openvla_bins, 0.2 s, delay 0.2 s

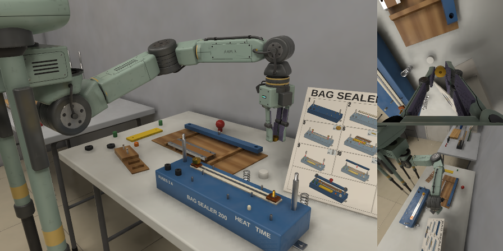R 253 27 889, 5 94 34, 92 -17 35, 22. Base. Camera 462, -4 -94 -33

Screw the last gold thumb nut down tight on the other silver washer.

125 131 115 126 70 106 31 128 128 128
